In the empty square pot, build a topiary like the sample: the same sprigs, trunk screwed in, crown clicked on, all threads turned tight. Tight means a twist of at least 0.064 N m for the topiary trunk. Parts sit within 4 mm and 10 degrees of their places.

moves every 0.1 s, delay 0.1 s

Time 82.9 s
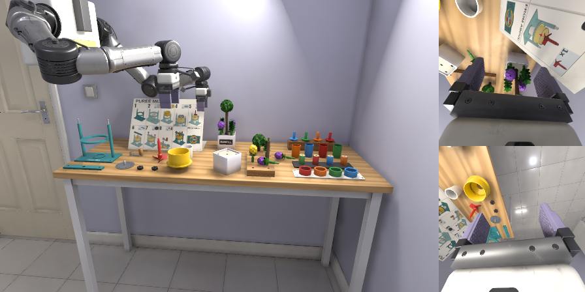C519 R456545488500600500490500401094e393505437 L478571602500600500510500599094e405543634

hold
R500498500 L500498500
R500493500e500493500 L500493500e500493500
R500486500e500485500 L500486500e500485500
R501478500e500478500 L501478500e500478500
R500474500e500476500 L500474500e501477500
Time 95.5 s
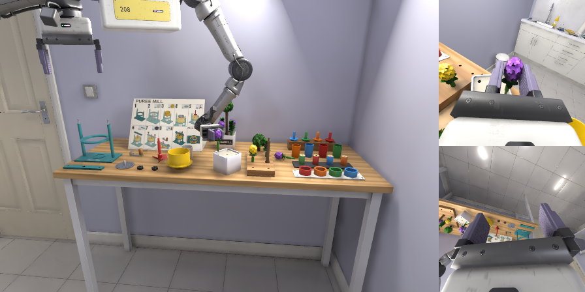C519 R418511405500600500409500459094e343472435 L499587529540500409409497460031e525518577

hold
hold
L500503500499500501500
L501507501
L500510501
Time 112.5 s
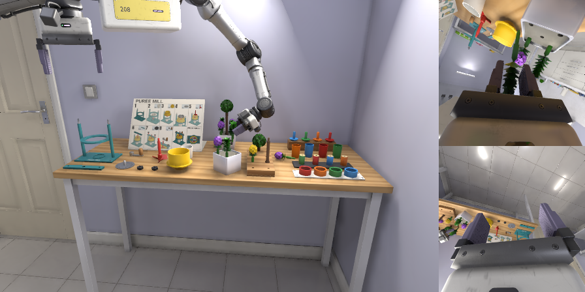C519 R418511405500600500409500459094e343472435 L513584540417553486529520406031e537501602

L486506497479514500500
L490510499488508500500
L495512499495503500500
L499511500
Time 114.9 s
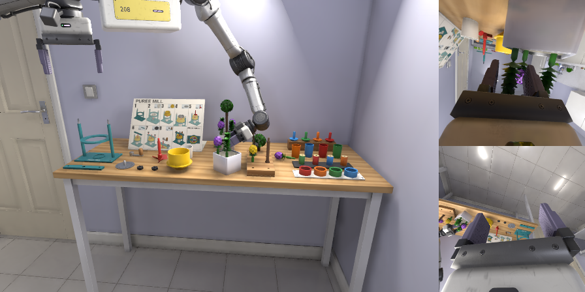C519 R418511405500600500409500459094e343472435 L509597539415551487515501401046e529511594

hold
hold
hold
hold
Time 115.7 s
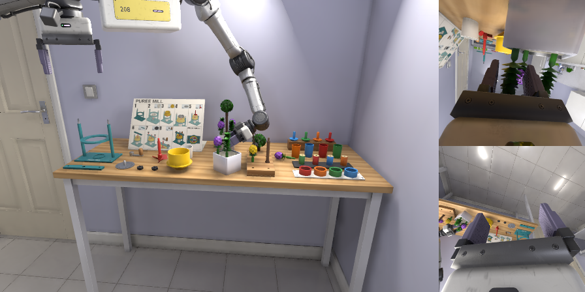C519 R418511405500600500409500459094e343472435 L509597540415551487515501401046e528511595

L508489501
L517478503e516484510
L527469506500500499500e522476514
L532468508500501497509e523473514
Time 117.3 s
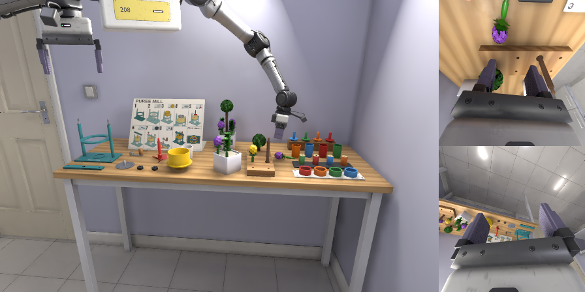C519 R419511405500600500409500459094e343472435 L576599557495600497472495404055e546491601

L528527507498508478500
L516526505499506484500
L505522503
L498517503499501497500
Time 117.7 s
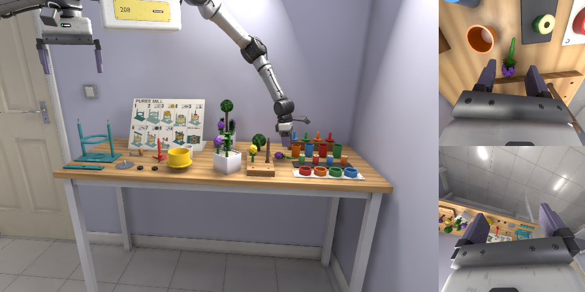C519 R418511405500600500409500459094e343472435 L584609559517598493463500407055e542498598

L496511501
L497507501
hold
L500501500
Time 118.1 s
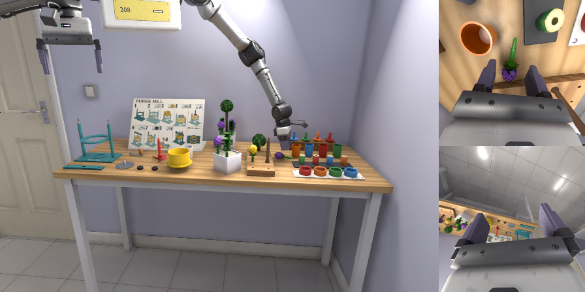C519 R418511405500600500409500459094e343472435 L583612560518598492462500407055e540501596

hold
hold
L495510501501499500500
L490520502
L486527503
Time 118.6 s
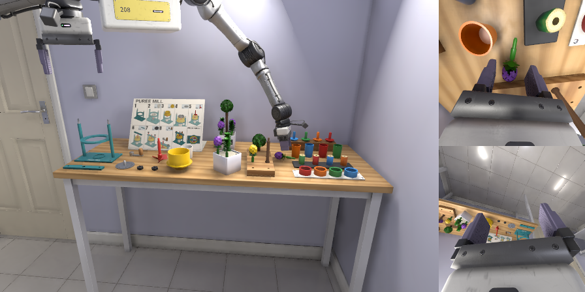C519 R419511405500600500409500459094e343472435 L583615560518598493463500407055e538504594

L488525504
L492520503
L495514502500500500474
L497508501
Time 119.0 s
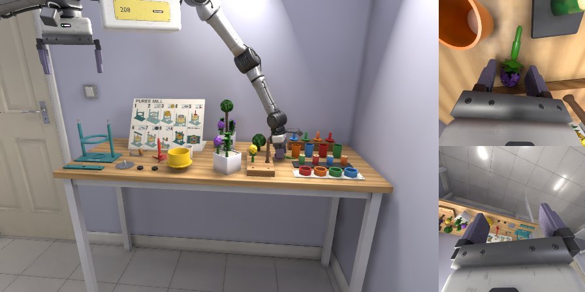C519 R418511405500600500409500459094e343472435 L578624561518598493463500407055e533510589

L498504501
L499502501
L500501500
hold
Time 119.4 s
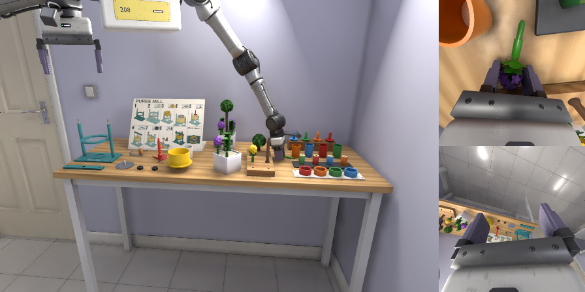C519 R418511405500600500409500459094e343472435 L577626562518598493463500407038e533511588

hold
hold
hold
L500487500
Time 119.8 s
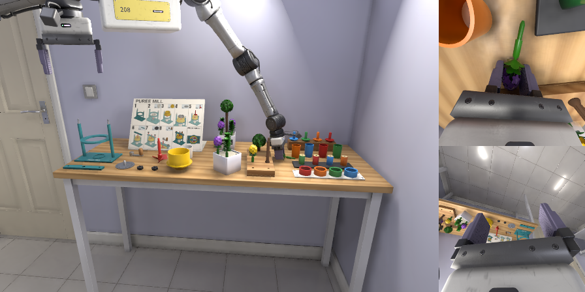C519 R418511405500600500409500459094e343472435 L577626562518598493463500407032e533511588

L497473499500499502497
L491462496498495508500
L480459489496491516500
L472459484495488523500
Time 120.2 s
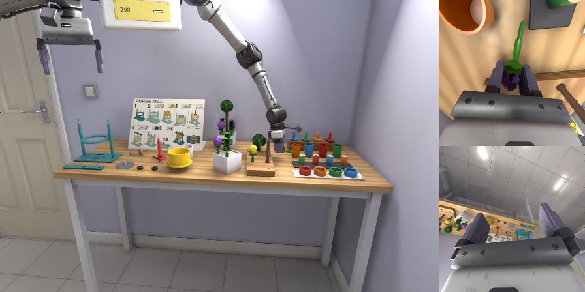C519 R418511405500600500409500459094e343472435 L573613560508599492470495405032e540500600

L468461482495486526500
L465463479495485528500
L462464477495485528500e503487511
L461464477495486527500
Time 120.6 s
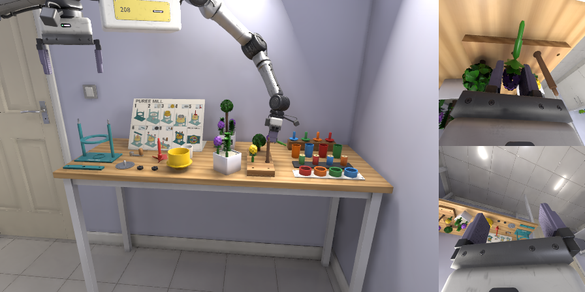C519 R419511405500600500409500459094e343472435 L560597552474596485493483402031e544491605

L459465476494486527500
L459467474494486527500
L459469473495485527500
L459472473495485527500
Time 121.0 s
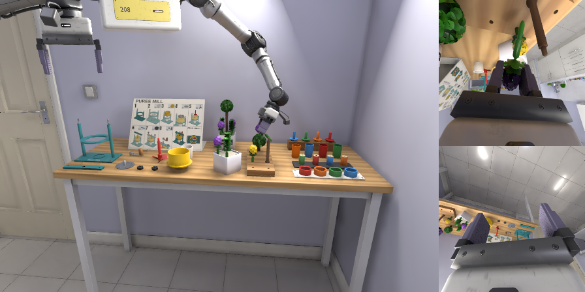C519 R418511405500600500409500459094e343472435 L543584543446579472520480404031e543489608

L460475474494485528500
L461481475494485529500
L463487476494484529500e478524499
L467497477494484529500e473530493
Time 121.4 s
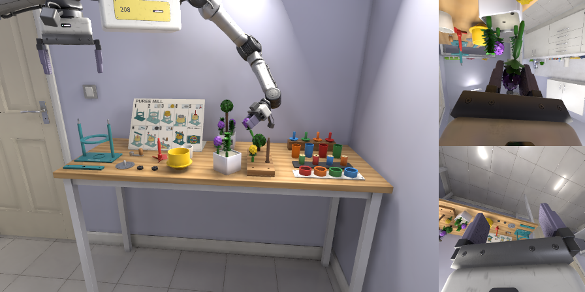C519 R418511405500600500409500459094e343472435 L527576533428551454547488413031e536497610

L472507480495485527500e470535488
L480519485496489520500e472534482
L488526491498494511500
L495524496499497505500
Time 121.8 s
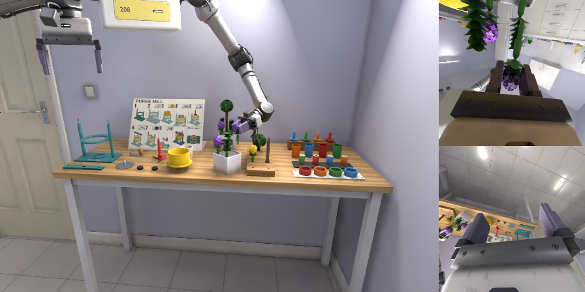C519 R418511405500600500409500459094e343472435 L518582528424527440562500422031e525510604

L499518498
L500511501500500500500
L501507501
hold
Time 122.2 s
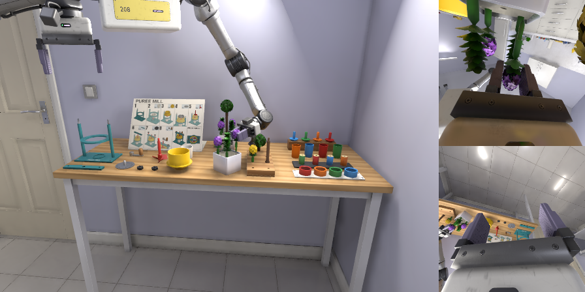C519 R418511405500600500409500459094e343472435 L517587527425525439563501422031e523513599

hold
hold
hold
L499503500
L499507500500500499500
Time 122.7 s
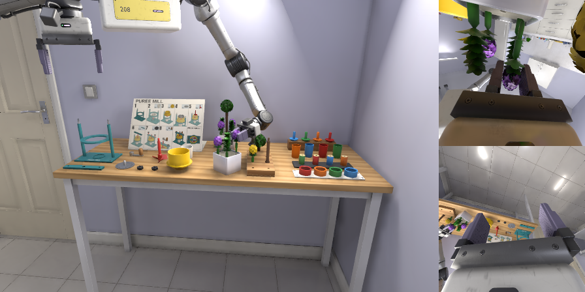C519 R419511405500600500409500459094e343472435 L517588527425526440563501422031e522514599

L499511500
L500513500
L500513500
L500512499500500500515
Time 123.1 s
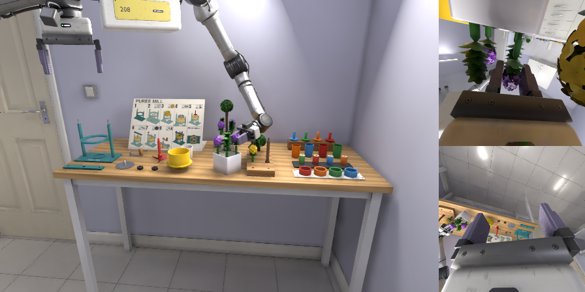C519 R418511405500600500409500459094e343472435 L517593527425526439563500422031e521516595

L500509500
L500506500
hold
hold
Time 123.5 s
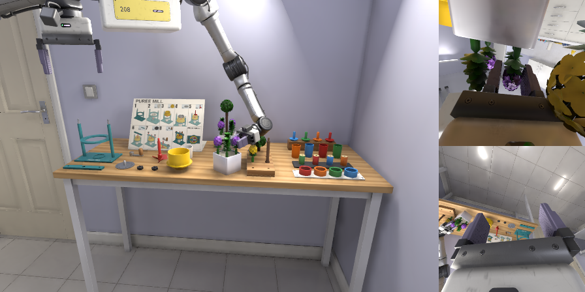C519 R418511405500600500409500459094e343472435 L517595527425526439563500422045e520518592

hold
hold
hold
hold
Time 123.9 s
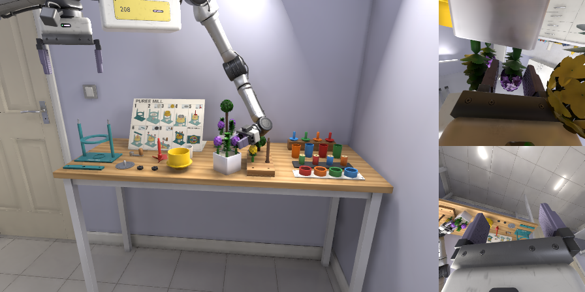C519 R418511405500600500409500459094e343472435 L517595527425526440563500422046e520518592

L508491506
L516482513
L522476518501500500500
L522475515503500500490e518479522
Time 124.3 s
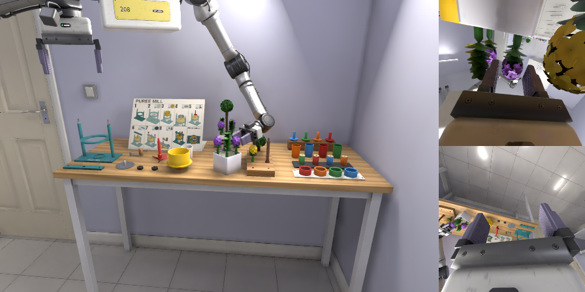C519 R419511405500600500409500459094e343472435 L522590531425527440563500422046e523514598

L520480502509500498500
L518486490517499497500
L517490479525498494500
L519492477531496491500
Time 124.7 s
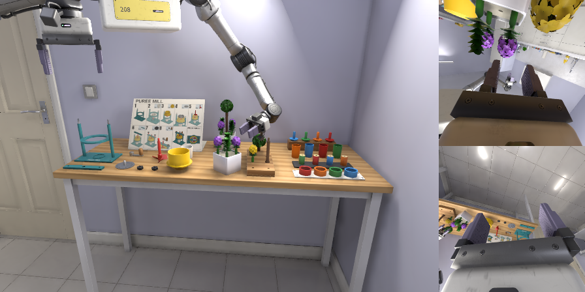C519 R418511405500600500409500459094e343472435 L530583529427543447564514424036e533505602

L523492479533494488500
L524494483533492487500
L525495490532489484500
L527495498530486481500
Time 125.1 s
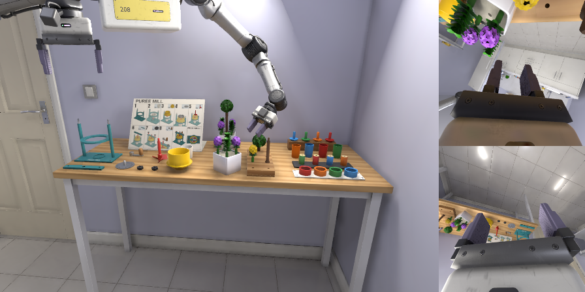C519 R418511405500600500409500459094e343472435 L539581521444576467576530442036e548492596

L527496508528484479500
L527498515526483478500
L526501521522482477500
L523503525518482478500
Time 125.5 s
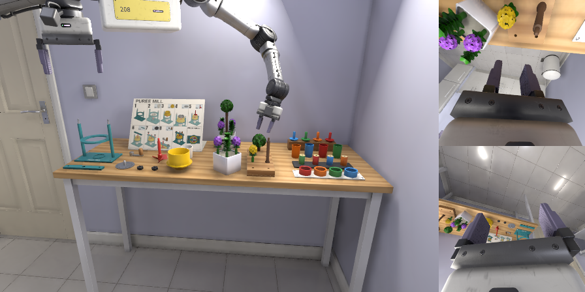C519 R419511405500600500409500459094e343472435 L550580526478597489594518471036e555483594

L518507525513484481500
L514510521508488486500
L508512513504494492500
L503513506502498497500
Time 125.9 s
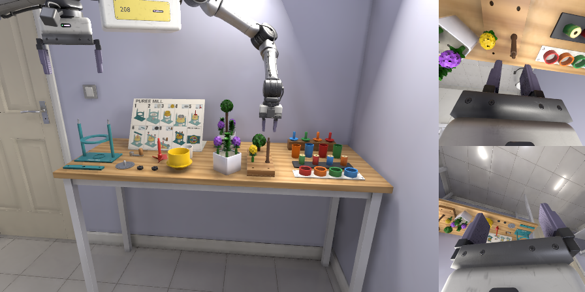C519 R418511405500600500409500459094e343472435 L556583534499600499599500489036e554482595

L501511501
L500507500
hold
L500501500
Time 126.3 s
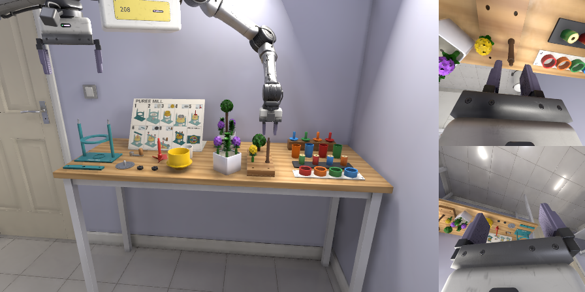C519 R418511405500600500409500459094e343472435 L556586534500600500599500489036e553485594

hold
hold
L499512499500499500500
L499524499
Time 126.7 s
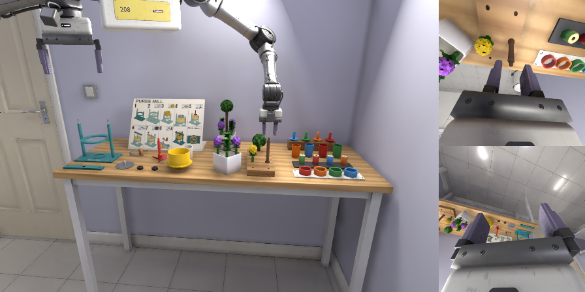C519 R419511405500600500409500459094e343472435 L556588534500600500599500489036e553486594

L498527499
L500520500500500500464
L501513500
L500508500
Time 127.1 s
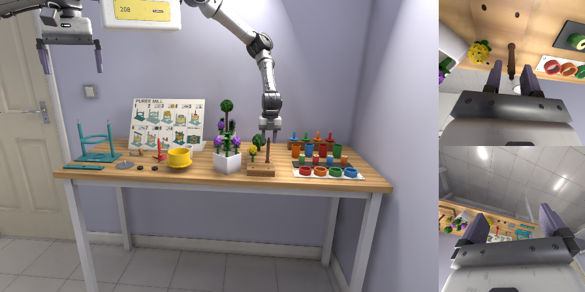C519 R418511405500600500409500459094e343472435 L556597534500600500599500490036e549493591

hold
hold
L500500500
hold
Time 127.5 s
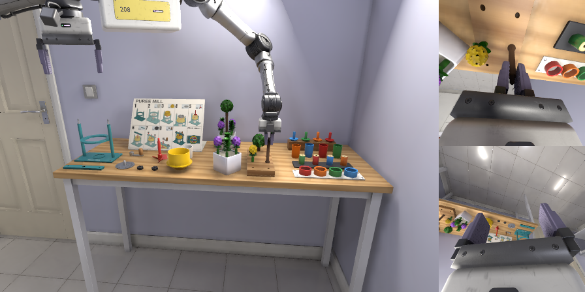C519 R418511405500600500409500459094e343472435 L556598534500600500599500490012e549493591

hold
hold
L500488500
L499476499500499500500
L499463496500493500500
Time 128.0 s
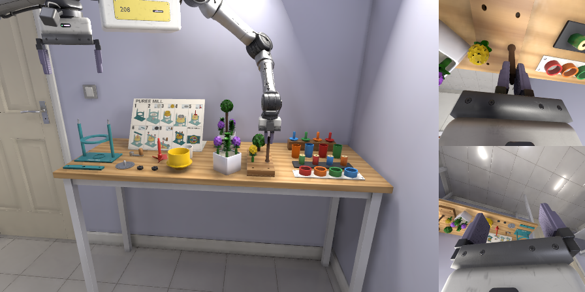C519 R418511405500600500409500459094e343472435 L556593534500600500600500490012e550490593

L495458493500486500500
L489455489500478500500
L483456487500472500500
L475457487500469500500e507484504
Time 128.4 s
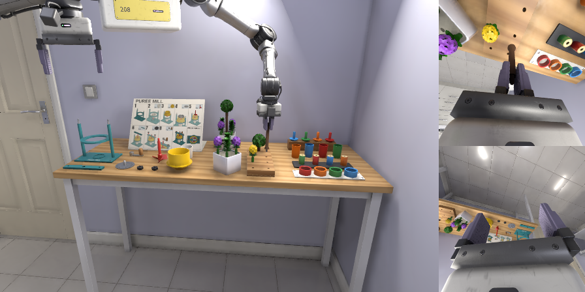C519 R419511405500600500409500459094e343472435 L552575530500600500598500518012e555481596

L470459488500469500500
L463461490500470500500
L458465493500470500500
L453470497500470500500
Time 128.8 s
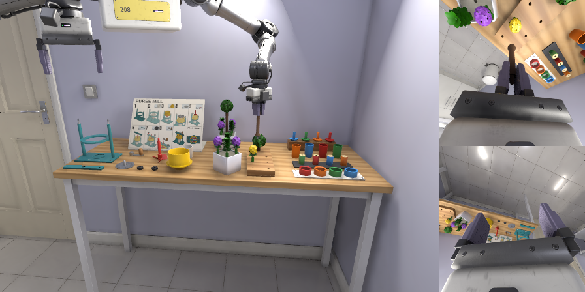C519 R418511405500600500409500459094e343472435 L537559527501600500582499557012e556478598

L451475499500470501500
L450481502500470501500
L452487503500471500500
L459498504500476500500
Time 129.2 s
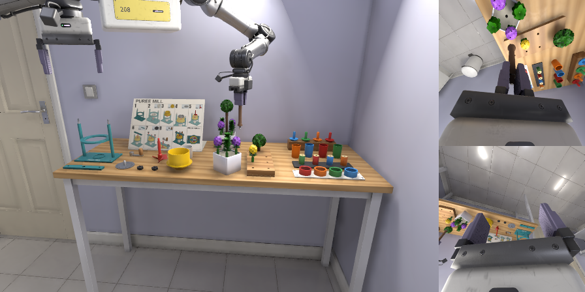C519 R419511405500600500409500459094e343472435 L518551528501600500552499586012e551485600

L469507504500482500500
L483513503500490500500
L493514501500496500500
L499511500
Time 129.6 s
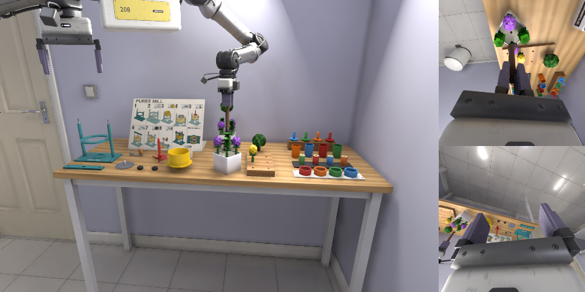C519 R418511405500600500409500459094e343472435 L509555529501600501536499593012e545493601

L500507500
L500503500
hold
hold
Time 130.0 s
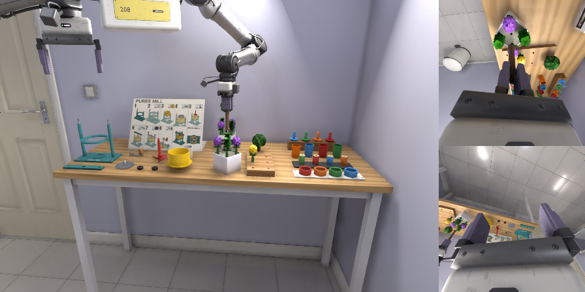C519 R418511405500600500409500459094e343472435 L509556529500600501536499593012e544494601

hold
L500515500
L500532500
L499547500
L500551499
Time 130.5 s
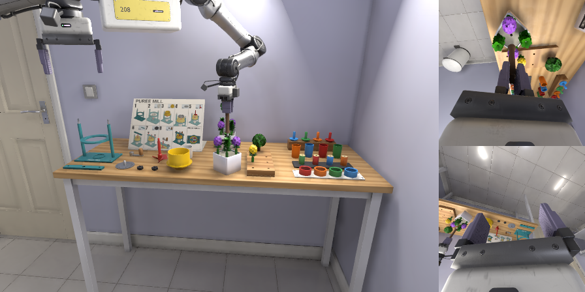C519 R418511405500600500409500459094e343472435 L509565529500600501536499593012e540498601

L500544500
L500532500
L500522500
L500516500499504500500
